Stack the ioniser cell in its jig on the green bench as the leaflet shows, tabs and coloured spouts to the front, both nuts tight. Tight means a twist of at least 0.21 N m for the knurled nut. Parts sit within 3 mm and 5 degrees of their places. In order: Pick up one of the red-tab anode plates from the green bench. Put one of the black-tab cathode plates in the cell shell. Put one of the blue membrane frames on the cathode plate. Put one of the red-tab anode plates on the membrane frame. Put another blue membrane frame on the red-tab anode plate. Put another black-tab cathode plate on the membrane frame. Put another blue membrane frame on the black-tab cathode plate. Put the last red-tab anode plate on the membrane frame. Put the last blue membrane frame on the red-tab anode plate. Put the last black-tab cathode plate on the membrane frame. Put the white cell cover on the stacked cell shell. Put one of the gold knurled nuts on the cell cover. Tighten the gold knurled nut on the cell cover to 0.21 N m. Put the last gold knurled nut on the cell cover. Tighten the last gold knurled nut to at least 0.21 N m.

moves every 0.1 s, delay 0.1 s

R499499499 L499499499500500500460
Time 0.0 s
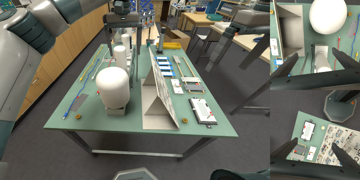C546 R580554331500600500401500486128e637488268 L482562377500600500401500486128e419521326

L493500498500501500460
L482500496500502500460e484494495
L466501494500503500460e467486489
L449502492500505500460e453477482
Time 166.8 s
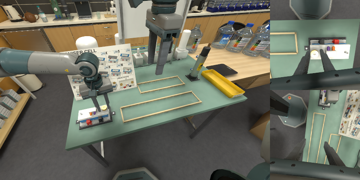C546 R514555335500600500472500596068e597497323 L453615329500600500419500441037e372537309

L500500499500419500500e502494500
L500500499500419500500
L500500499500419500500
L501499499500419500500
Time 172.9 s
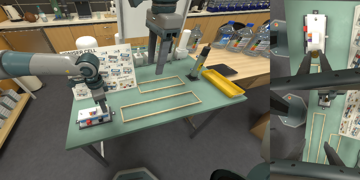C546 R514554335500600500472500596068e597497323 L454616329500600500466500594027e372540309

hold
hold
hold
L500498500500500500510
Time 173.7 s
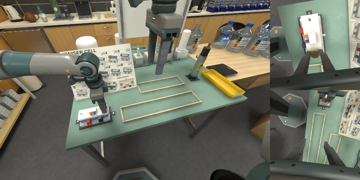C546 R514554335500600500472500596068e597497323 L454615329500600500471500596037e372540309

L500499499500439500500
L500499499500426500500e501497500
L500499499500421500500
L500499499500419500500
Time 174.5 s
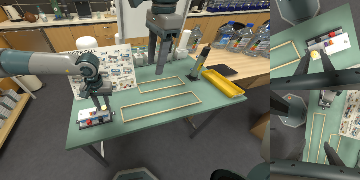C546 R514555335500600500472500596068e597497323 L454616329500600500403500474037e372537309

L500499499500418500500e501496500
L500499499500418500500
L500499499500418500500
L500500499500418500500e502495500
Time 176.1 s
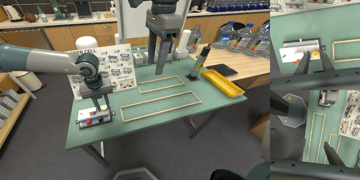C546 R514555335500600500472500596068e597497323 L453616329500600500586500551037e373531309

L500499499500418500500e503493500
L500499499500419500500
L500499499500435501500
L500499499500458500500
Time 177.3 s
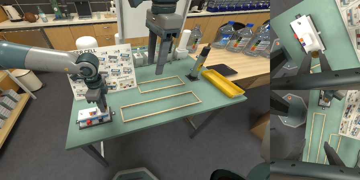C546 R514555335500600500472500596068e597497323 L454615329500600500503500600025e374528308

L500499499500501500500
L500499499500516500500
L500499499500538500500
L500499499500557500500e500505501
L500499499500569500500
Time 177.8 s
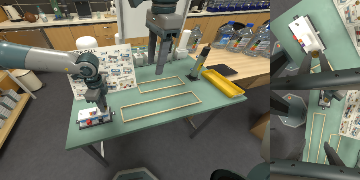C546 R514555335500600500472500596068e597497323 L453615329500600500523500597025e373529308

L500499499500573500500
L500499498500575500500e499506501
L500499498500576500500
L500499498500576500500
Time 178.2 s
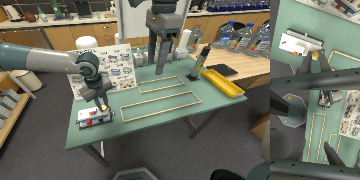C546 R514555335500600500472500596068e597497323 L454615329500600500577500563025e373531309

L499499498500576500500e500507501
L499499498500576500500
L499499498500576500500
L498499498500577500500e499505500
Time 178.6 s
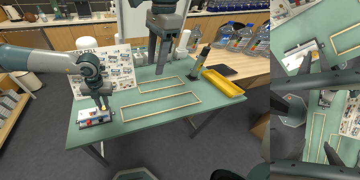C546 R514555335500600500472500596068e597497323 L454616329500600500598500480025e373533309

L498499498500577500500
L498499498500576500500
L498499498500576500500e499506500
L497499498500576500500
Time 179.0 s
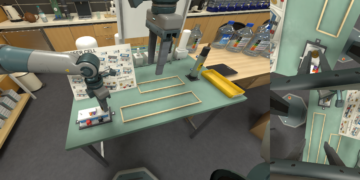C546 R514555335500600500472500596068e597497323 L454616329500600500554500416025e372535309

L497499498500576500500
L497499499500576500500e500505500
L497499499500576501500
L497499499500576501500
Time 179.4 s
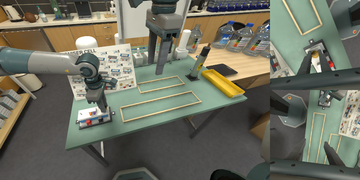C546 R514555335500600500472500596068e597497323 L454616329500600500487500401025e372536309

L497499500500576501500e498504500
L497499500500576501500
L497499500500576501500
L497499500500576500500e500504500
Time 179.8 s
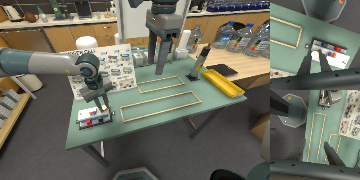C546 R514555335500600500472500596068e597497323 L454616329500600500420500440025e372537309

L498499501500576500500
L498499501500576500500
L498499501501576500500e500503500
L499499501501576500500
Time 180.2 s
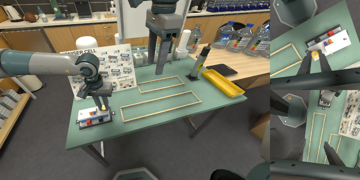C546 R514555335500600500472500596068e597497323 L454616329500600499403500524025e372539309

L499499501501576500500
L499499500500575500500
L500499500500560500500
L500498500500539500500
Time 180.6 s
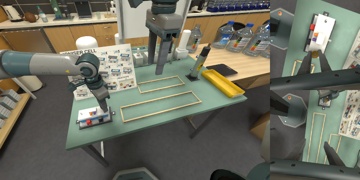C546 R514555335500600500472500596068e597497323 L454616329500600499449500586025e372540310

hold
hold
hold
hold
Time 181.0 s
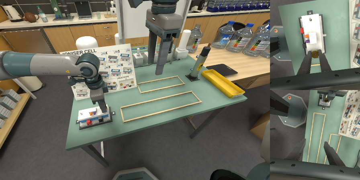C546 R514555335500600500472500596068e597497323 L454616329499600500471500596025e372541309

L500498500500500500512
hold
L500499499
L500500499500483500500e500498500
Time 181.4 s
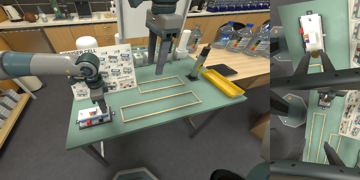C546 R514555335500600500472500596068e597497323 L454615329500600500471500596037e372541309

L500500498500460500500
L500499499501439500500e499494499
L500499499501426500500
L500499499500421500500
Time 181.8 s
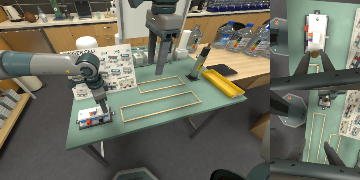C546 R514555335500600500472500596068e597497323 L454616329500600500437500578037e372539309

L500499499500419500500e501496500
L500499499500419500500
L500499499500419500500
L501499499500419500500e500496500
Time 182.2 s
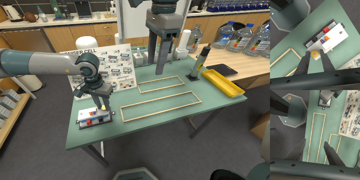C546 R514555335500600500472500596068e597497323 L453615329500600500400500505037e372538309

L500499499500418500500
L500499499500418500500
L500500499500418500500e501495500
L500500499500418500500
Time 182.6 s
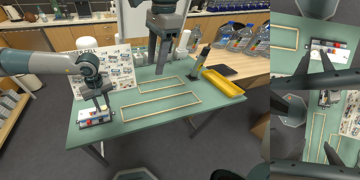C546 R514555335500600500472500596068e597497323 L453615329500600500431500428037e372537309

L500499499500419500500
L501499499501419500500e501495500
L500499499501419500500
L500499499501418500500
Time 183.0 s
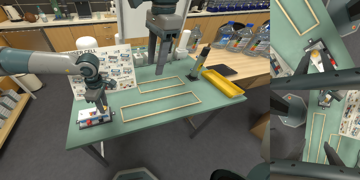C546 R514555335500600500472500596068e597497323 L454616329500600500508500400037e372535309

L500499499500418500500e502495500
L500499499500418500500
L500499499500419500500
L500499499500419500500e502494500
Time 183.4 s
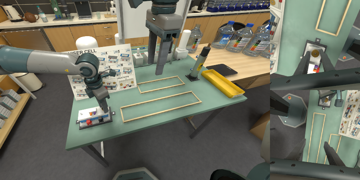C546 R514555335500600500472500596068e597497323 L453616329500600500574500433037e372534309

L500499499500419500500
L500499499500418500500
L500499499500418500500e503493500
L500499499500418500500
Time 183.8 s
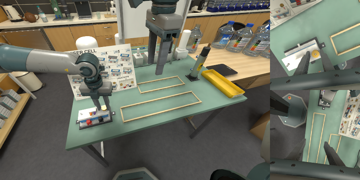C546 R514555335500600500472500596068e597497323 L453616329500600500599500511037e373532309

L501499499500418501500
L501499498500419501500
L500499499500419501500e503493501
L500499499500435500500
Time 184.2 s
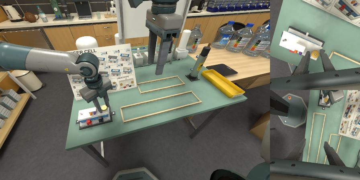C546 R514555335500600500472500596068e597497323 L454616329500600500557500582037e373530309

L500499499500458500500
hold
hold
hold
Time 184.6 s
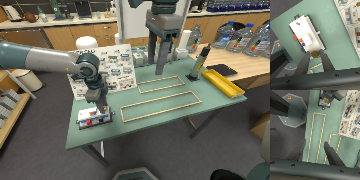C546 R514555335500600500472500596068e597497323 L454616329500600500505500600037e374529309

hold
L500499499500500500463
hold
hold
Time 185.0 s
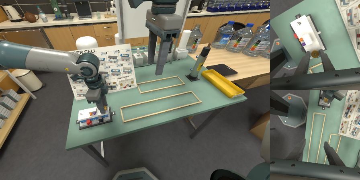C546 R514555335500600500472500596068e597497323 L454616329500600500503500600036e374528309

hold
L500499499500501500500
L500499499500516500500
L500499499500537500500
L500499499500557500500e500505501
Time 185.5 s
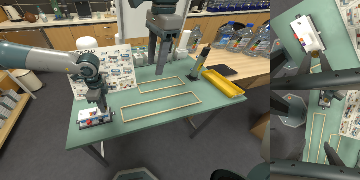C546 R514555335500600500472500596068e597497323 L454616329500600500510500600027e374529309

L500499499500569500500
L500499499500574500500
L500499499500575500500e499507501
L499499498500576499500
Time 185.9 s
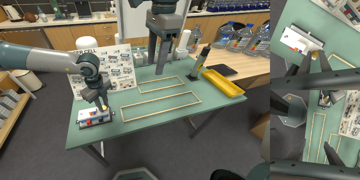C546 R514555335500600500472500596068e597497323 L454616329500600500563501577027e374530309

L499499498500576499500
L499499498500576500500e498506500
L499499498500576500500
L499499498500576500500
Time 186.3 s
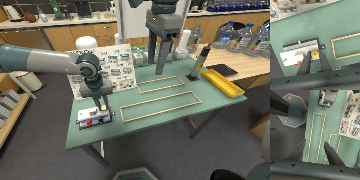C546 R514555335500600500472500596068e597497323 L454616329500600500600500499027e373533309

L499499498500577500500e499505500
L498499498500577500500
L498499498500577500500
L498499498500576500500
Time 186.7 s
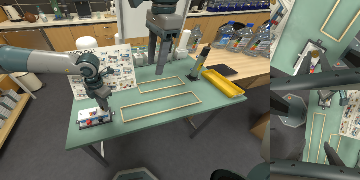C546 R514555335500600500472500596068e597497323 L454616329500600500576500435027e372533309

L498499499500576501500e500504501
L498499499500576501500
L498499499500576501500
L499499499500566501500
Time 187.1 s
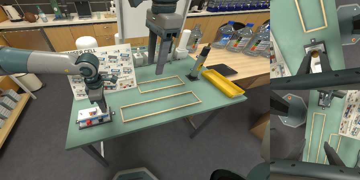C546 R514555335500600500472500596068e597497323 L454616329500600500498500400027e372536309

L500499499500552500500
L500499499500538500500e499502500
L500499498500531500500
L500499498500527500500
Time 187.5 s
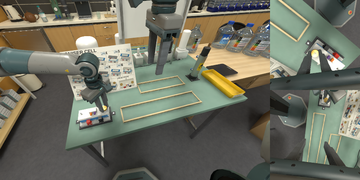C546 R514555335500600500472500596068e597497323 L454616329500600500449500414025e372537309

L500499498500526500500
L500499499500526500500
L499499499500526500500
L499499499500526500500
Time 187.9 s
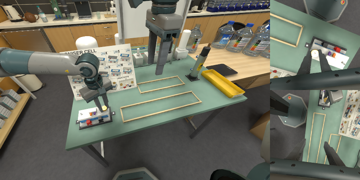C546 R514555335500600500472500596068e597497323 L454616329500600500425500434025e372537309

L500499499500495500500
hold
hold
hold
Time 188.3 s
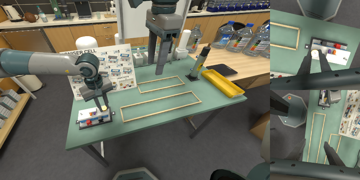C546 R514555335500600500472500596068e597497323 L454616329500600500423500436025e372538309

hold
L500499499500506500500
L500499499500513500500
L500499499500514500500e500499500
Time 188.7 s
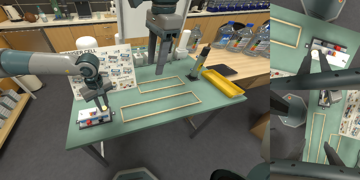C546 R514555335500600500472500596068e597497323 L454616329500600500424500435025e372538309

hold
hold
hold
hold
